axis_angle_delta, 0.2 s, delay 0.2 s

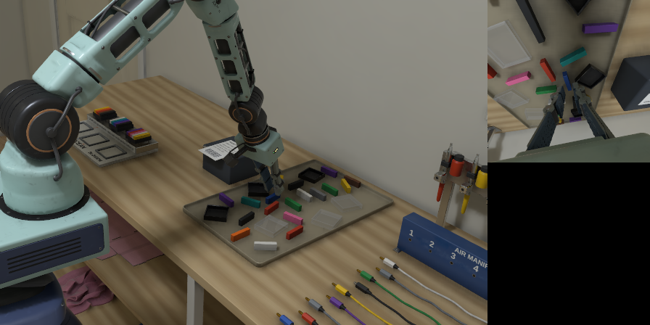R 623 94 812, 44 11 -89, -24 97 0, 20. Base. Camera -236 -904 1533, 54 71 -45, 81 -58 6

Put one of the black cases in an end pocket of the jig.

position: -3.1 0.3 5.1; rotation: -0.19 0.58 0.79 10.9; gripper: 6.5
